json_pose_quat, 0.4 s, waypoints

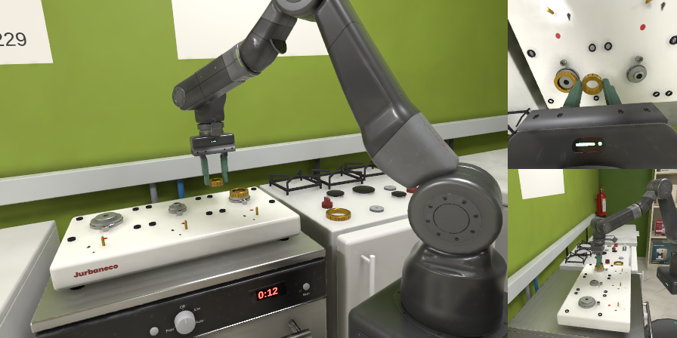R 613 119 994, 0 0 -100, 25 97 0, 39. Base. Camera -159 528 1215, 80 -56 -23, -58 -81 -7
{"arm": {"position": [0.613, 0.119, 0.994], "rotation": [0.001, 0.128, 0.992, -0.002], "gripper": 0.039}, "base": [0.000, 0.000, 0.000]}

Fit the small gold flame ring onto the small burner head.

{"arm": {"position": [0.649, 0.214, 0.981], "rotation": [0.002, 0.127, 0.992, 0.001], "gripper": 0.029}}
